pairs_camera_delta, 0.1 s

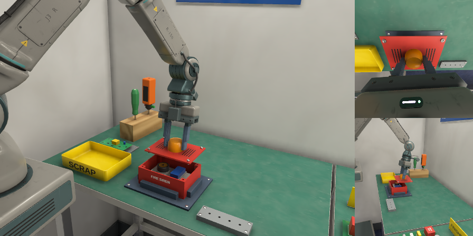R -6 78 846, -12 98 17, 92 17 -36, 46. Base. Camera 486, 4 -94 -35

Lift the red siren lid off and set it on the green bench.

position x=+17 y=-17 z=+45 rotation rx=+0.1 ry=+0.0 rz=-0.1 grip=-10 | base forward=+0 left=+0 turn_left=+0.0
